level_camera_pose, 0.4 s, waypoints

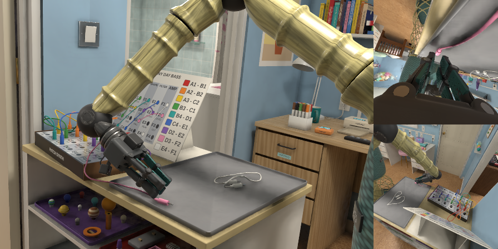R -42 348 840, 75 53 -40, 47 0 88, 16. Base. Camera 1217, 2 23 97, 100 -8 0
R490587460575553460547500588016 B500500500

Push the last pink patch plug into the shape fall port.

R490590460575553460547500588016
